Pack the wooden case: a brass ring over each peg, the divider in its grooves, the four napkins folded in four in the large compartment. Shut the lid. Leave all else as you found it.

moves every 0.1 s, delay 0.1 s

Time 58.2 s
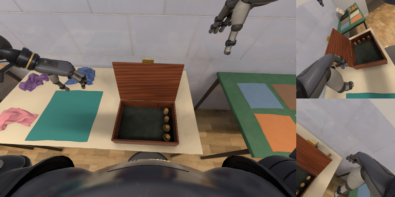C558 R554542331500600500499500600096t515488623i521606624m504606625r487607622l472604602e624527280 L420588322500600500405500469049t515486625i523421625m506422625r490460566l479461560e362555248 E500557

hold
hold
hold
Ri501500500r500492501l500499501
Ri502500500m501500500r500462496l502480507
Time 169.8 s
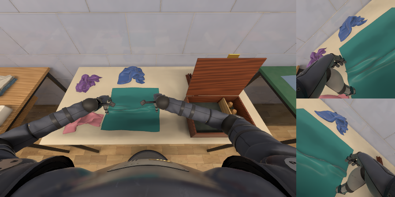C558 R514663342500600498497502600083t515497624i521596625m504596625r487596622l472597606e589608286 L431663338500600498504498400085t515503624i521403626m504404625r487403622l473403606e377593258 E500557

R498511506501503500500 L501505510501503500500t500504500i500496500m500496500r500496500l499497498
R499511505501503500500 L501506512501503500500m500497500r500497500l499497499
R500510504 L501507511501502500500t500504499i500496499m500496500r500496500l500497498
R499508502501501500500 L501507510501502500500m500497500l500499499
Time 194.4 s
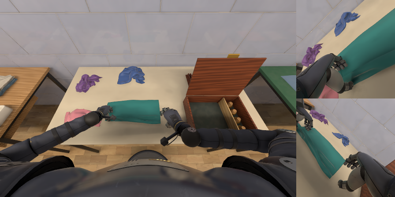C558 R524647308490597524464474590050t515514624i521579625m504580625r487580622l473582609e618596267 L432673325500600500502500400052t515487624i521419625m505421625r488420622l472417609e377598247 E500557

Lt500502500i500496500m500492501r500497500l501498500
Lt500501500r500498500
L499503498t500503500i500495500m500491501r500496500l501497500
Lt500502500l500497500
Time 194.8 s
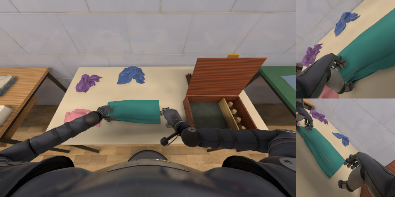C558 R524647308490597524464474590050t515514624i521579625m504580625r487580622l473582609e618596267 L432673325500600501502501400058t515489624i521416625m504417625r488417622l473415609e377598247 E500557

Lt500504500i499495500m500491501r500496500l500499500
L500503499i500499500l500499500
Lt500504500i500499500m499492501r500496500l500498500
hold
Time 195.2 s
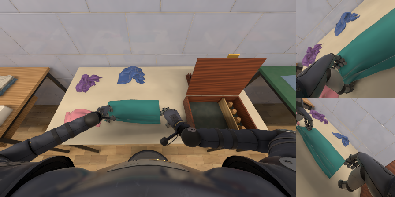C558 R524647308490597524464474590050t515514624i521579625m504580625r487580622l473582609e618596267 L432673324500600501502501400067t515493624i521411625m504410625r488413622l473412609e377598246 E500557

L499503498t500504500i500498500m499493501r500496500l500496499
Ll500496499
L499503499
Lm500497501
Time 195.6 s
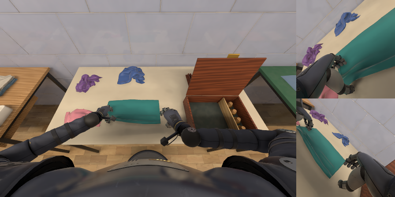C558 R524647308490597524464474590050t515514624i521579625m504580625r487580622l473582609e618596267 L432673324500600501502501400074t515497624i521410625m504406625r488409622l472409608e377598246 E500557

Lt500502500i500498500m500496501r500498500l500497499
L499503499t500502500m500497501
Lt500504500i500496500m500495500r500496500l500496498
L499503499
L499503499
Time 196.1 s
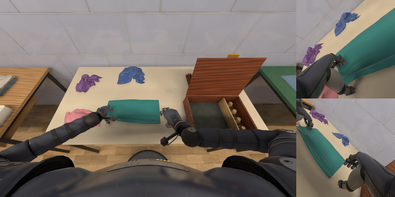C558 R524647308490597524464474590050t515514624i521579625m504580625r487580622l473582609e618596267 L432673324500600501502501400082t515501624i521406625m504402625r487405622l473407608e377598246 E500557

Lm500499501l499497499
Lt500502500i500498500m500497501r500498500l499495498
L500503499m500498501
Lt500504500i500496500m501496500r500496500l500496498
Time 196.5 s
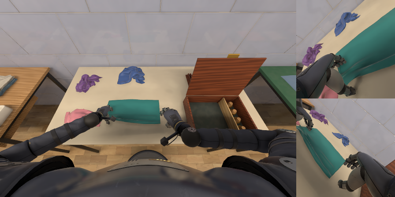C558 R524647308490597524464474590050t515514624i521579625m504580625r487580622l473582609e618596267 L432673323500600501502501400086t515503624i521404625m504401625r487403622l472403606e377598246 E500557

L499503499
L499503499l500498499
Lm500498501
Lt500502500i500498500m500496501r500498500l499497498
hold
L499503499
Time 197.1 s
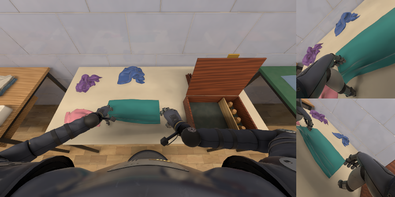C558 R524647308490597524464474590050t515514624i521579625m504580625r487580622l473582609e618596267 L432673323500600501502501400094t514507624i521399625m504397625r487399622l473402605e377598246 E500557

Lm500499500
hold
Lm500501500
hold
Lm499502501
hold
L499502499m499502501
L499500499m500503501
L499496499
L499489499
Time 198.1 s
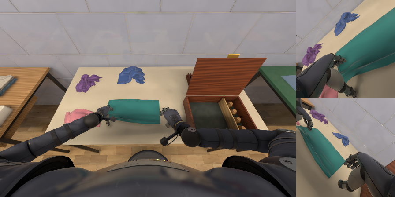C558 R524647308490597524464474590050t515514624i521579625m504580625r487580622l473582609e618596267 L432673323500600500502500400095t514508624i521399625m504397626r487398622l473402606e377597245 E500557

L499484500499501500500
L497483499500504500500m500500499
L495484498500507500500
L493486497500510500500
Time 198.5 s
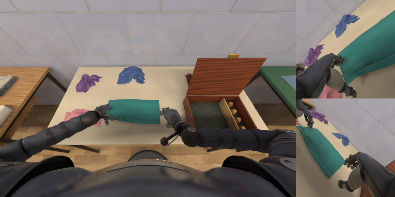C558 R524647308490597524464474590050t515514624i521579625m504580625r487580622l473582609e618596267 L431667322500600500500500400094t514508624i521399625m504399626r487398622l473402606e374593246 E500557

L492488497500512500500
L491488496500512500500
L491488496500513500500
L491489496500513500500
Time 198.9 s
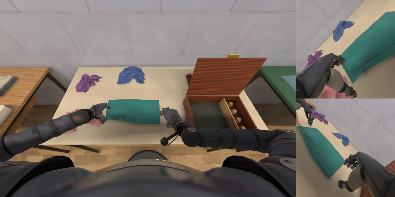C558 R524647308490597524464474590050t515514624i521579625m504580625r487580622l473582609e619596267 L428662321500600500483500401094t514508624i521399625m504399625r487398622l473402606e369583245 E500557

L490489496500513500500
L490488496500514499500
L491489495499514499500
L491489496500513500500
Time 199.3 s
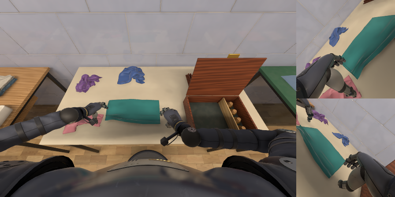C558 R524647308490597524464474590050t515514624i521579625m504580625r487580622l473582609e618596267 L424656319500600500463500407094t514508624i521399625m504399625r487398622l473402606e365572245 E500557

L491490497500512500500
L493492497500509500500
L496494498500506500500
L498498499
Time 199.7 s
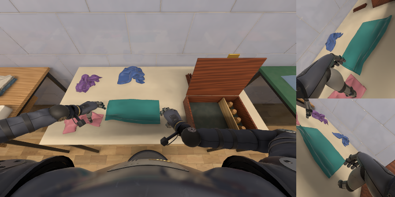C558 R524647308490597524464474590050t515514624i521579625m504580625r487580622l473582609e618596267 L420652318500600500447500415094t514508624i521399625m504399625r487398622l473402606e363564244 E500557

L499500500500501500500
L500500500
hold
L501500500t501499500i500501500
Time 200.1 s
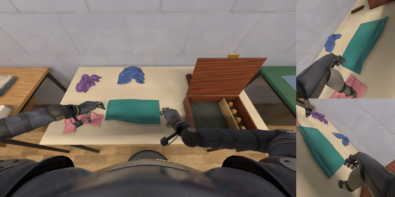C558 R524647308490597524464474590050t515514624i521579625m504580625r487580622l473582609e618596267 L420651317500600500445500417094t514508624i521399625m504399625r487398622l473402606e363563244 E500557

R497501501500498500500 L504501502500502500500
R493502502500495499500t500499500r500501500 L508502506500504500500t500498500i500501500m500501500r500502500l500498499
R487503504499491498500 L513503511500507500500i500501500m500502500
R482505505498488498500i500501500m500501500r500501500l500501500 L519503514500510500500t500497500i500503500m500503500r500503500l500499500
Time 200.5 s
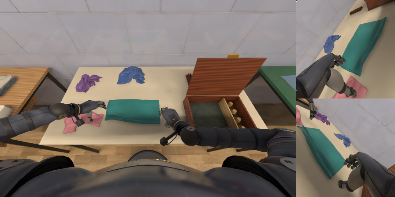C558 R521648309490597523457475587051t515514624i521579625m504580625r487580622l473582609e617596270 L423652320500600500440500420091t515506624i521400625m504400625r487400622l473402606e364567247 E500557

R480506506498487498500 L521504515500512500500t500493501i500504501m500502500
R479505506498486497500t500499500i500501500m500501500r500501500l500501500 L522504516500512500500t500497500i500503500m500503500r500502500l499501500
R479505505498486497500i500501500m500501500e488496523 L523504517500512500500t500493501i500504500r500502500
R479505505498486498500t500499500i500501500m500501500r500501500l500501500e487494524 L523504516500512500500t500500499i500501500m500503500r500503500l499500500
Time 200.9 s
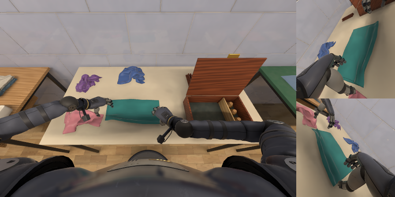C558 R513650310490598518441480578052t515513624i521580625m504580625r487581622l472583609e613597275 L431654326500600500428500431083t515501625i521404626m504403625r487402622l472403606e367574252 E500557

R479505506498486498500i500501500 L522504516500512500500t500494500i500502500m500503500l500501501
R479505506498486497500t500499500i500501500m500501500r500501500l500501500 L522504516500512500500t500501500m500503500r500502500l500502501
R479505506498486497500i500501500 L522504516500512500500t500495500i500504500r500502500
R479505506498486498500t500498500i500501500m500501500r500502500l500501500 L522504516500511500500t500501500i500502500m500502500r500503500e516512524
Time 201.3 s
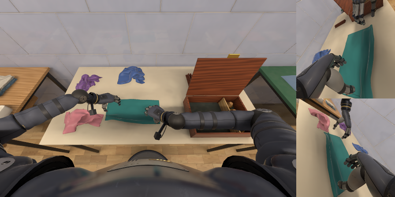C558 R503653313491599513423485562054t515512624i521581625m504582625r487582622l472584609e605594288 L443656334500600500415500448076t515498625i521408626m504407625r487405622l472405607e374584264 E500557

R479506505498486498500i500501500m500501500 L522504516500511500500t500495500l500501501
R479506505498486498500i500501500m500501500l500501500 L523503517501512500500t500501500i500501500m500503500r500503500l501503501
R479506505498486497500i500501500m500501500 L523504516500512500500t500494500i500503500m500502500
R479505505498486497500t500499500i500501500m500501500r500501500l500501500 L522504516500512500500t500500499m500503500r500503500l500503501
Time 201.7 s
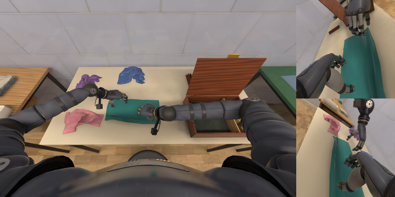C558 R493656315493599508411490545057t515511624i521583625m504583625r487583622l472586609e596589299 L453658341500600499407499464070t515495625i521410626m504409625r488409622l473408608e383590275 E500557

R479505506498486498500i500501500m500501500 L522504516500512500500t500495500
R479505506498486498500t500499500i500501500m500501500 L522504516500511500500t500488500i500507500m500505500r500503500l500502501
R478505505498486497500i500501500m500501500e468476526 L522504516501511500500t500498500i500501500m500501500
R478506505498486497500t500499500i500501500m500501500r500501500l500501500e464474525 L522505516501512500500t500503500i500501500m500503500r500503500l500503501
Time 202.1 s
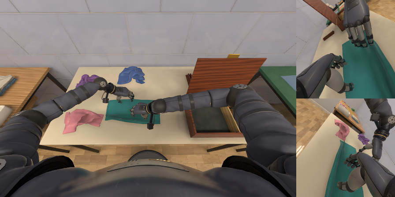C558 R484658317496600504403495524058t515510624i521584625m504584625r487584622l472586609e583581309 L462660349500600500402500481057t515486625i521415626m504413625r488412622l472410609e393594285 E500557

R479506505498486498500i500501500m500501500 L520507514500511500500
R480507505498487498500t500498500i500501500m500501500r500502500e462477517 L517509512500509500500
R482509505499488498500e467488510 L513512509500506500500
R485512504499490498500e475503503 L509515506501504500500
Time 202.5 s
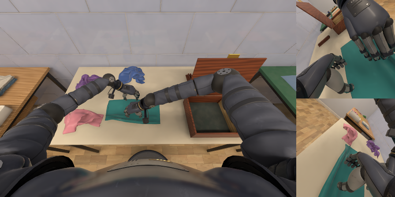C558 R475662319499600501400499504061t515509624i521585625m504585625r487586622l472587609e567572317 L470664354500600500400500495063t515492625i521414626m504415625r488414622l472412609e404596292 E500557

R490516502499494499500e485514498 L505515503500503500500
R494518501499496500500e493521494 L502514501
R498517500500498500500e496518494 L501511500
R500514500 L501510499
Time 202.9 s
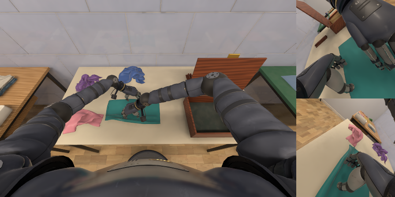C558 R472669320500600500400500497061t515508624i521585625m504585625r487586622l472587609e563579315 L471670355500600499400500498063t515492625i521414626m504415625r488414622l472412609e409599294 E500557

R501511500 L499509500
R500510499 L499508500
R500508500 L500506500
R500505500 L501504500
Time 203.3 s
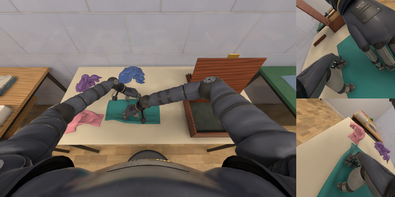C558 R472673320500600500400500497061t515508624i521585625m504584625r487586622l472587609e562582314 L471673355500600499400500497062t515492625i521414626m504415625r488414622l472412609e410600294 E500557

hold
Rm500501500 L500503500500500501500
Rt501501500m500502501 Lm500499501
Ri500501500 Lt500499500
Rt500505500i500495500m500497501r500496500l501496500 Lt500496500i500504500m500504500r500504500l500504500
Rm500495500r500495500 Li500505500m500505500r500505500
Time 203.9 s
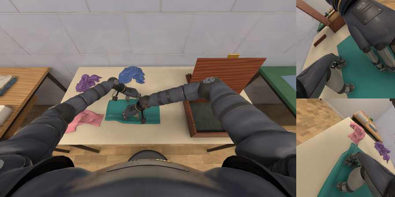C558 R472673321500600500400500497062t515508624i521585625m504584625r487586622l472587609e562582314 L471673356500600500400500497062t515492625i521415626m504415625r488414622l472412609e411600294 E500557

Rt500505500i500495500r500495500l500496500 Lt500496500m500505500r500505500l500504500
Rt500505500i500495500m500495500r500495500l500497500 Lt500496500i500505500m500505500r500505500l500504500
Ri500495500m500495500r500495500l500496500 Lt500496500i500505500m500505500r500505500
Rt500505500i500495500r500495500 Lt500496500i500505500m500505500r500505500l500503500
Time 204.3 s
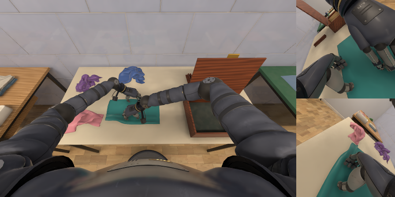C558 R472673321500600500400500497052t515511624i521578625m504579625r487579622l473581610e562582314 L471673356500600500400500497053t515488625i521419625m504421625r488421622l472419610e411600294 E500557

Rt500505500i500495500m500495500r500495500l500497500 Lt500496500i500505500m500505500r500505500l500504500
Ri500495500m500496500r500495500l500497500 Lt500496500i500505500m500505500r500505500
Rt501505500i500496500m500496500r500495500l500497500 Lt500495500i500505500m500505500r500505500l500504500
Rt501505500i500496500m500496500r500494500l500497500 Lt500495500i500505500m500505500r500505500l500504500
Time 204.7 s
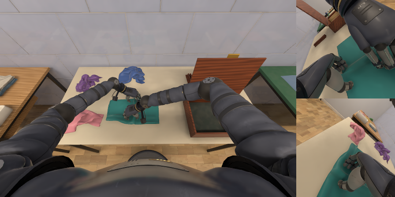C558 R472673321500600500400500498044t514514624i521573625m504574625r487574622l473578610e562582314 L471673356500600500400500497044t515484625i521423625m504427625r488426622l472423610e411600294 E500557

Rt500505500i500496500m500496500r500494500l500496500 Lt500495500i500505500m500505500r500505500l500504500
Rt500505500i500496500m500496500r500494500 Lt500495500i500505500m500505500r500505500l500504500
Rt500506500i500496500m500496500r500494500l500496500 Lt500495500i500505500m500505500r500505500l500505500
Ri500496500m500496500r500494500l500496500 Lt500494500i500505500m500505500r500505500l500505500
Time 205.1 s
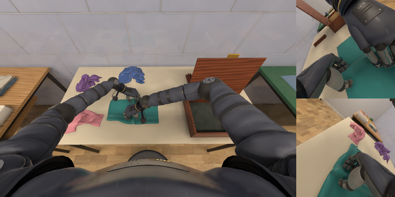C558 R472673321500600500400500498036t515518624i521569625m504569625r487565622l473573610e562582314 L471673356500600500400500497032t515479625i521430625m504433625r488433622l472428610e411600294 E500557

Rt501506500i500496500m500496500r500494500l500496500 Lt500494500i500505500m500505500r500505500l501506500
Rt501506500i500496500m500496500r500494500l500495500 Lt500494500i500505500m500505500r500505500l501506500
Rt500506500i500495500m500496500r500494500l500495500 Lt500494500i500505500m500505500r500506500l500506500
Rt500507500i500495500m500496500r500494500l500494500 Lt500494500i500505500m500505500r500506500l500506500
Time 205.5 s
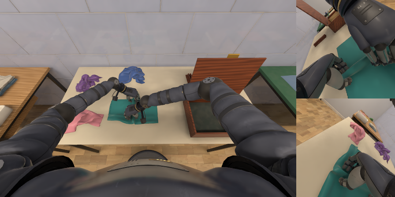C558 R472673321500600500400500498026t515522625i521564625m504564625r487558622l472567610e562582314 L471673356500600500400500497020t515472625i521436625m504439625r488440622l473436610e411600294 E500557

Rt500507500i500495500m500496500r500494500l500494500 Lt500494500i500505500m500505500r500506500l500506500
Rt500507500i500495500m500496500r500494500l500494500 Lt500493500i500505500m500505500r500506500l500506500
Rt501508499i500495500m500496500r500494499l500494500 Lt500493499i500505500m500505500r500506500l500506500
Rt501508499i500494500m500495500l500494500 Lt500493499i500505500m500505500r500506500l500506500
